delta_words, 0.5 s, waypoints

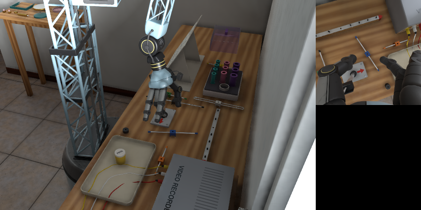R 55 789 1013, 28 92 -28, -64 -4 -77, 67, tips 0 -46 176, 30 121 160, 0 44 178, -30 124 157. Camera 937, 0 61 79, 100 0 0

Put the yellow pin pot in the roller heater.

R left 155 down 11 near 126 cw 29 open 1t500499500i500501499m500500500r500500500
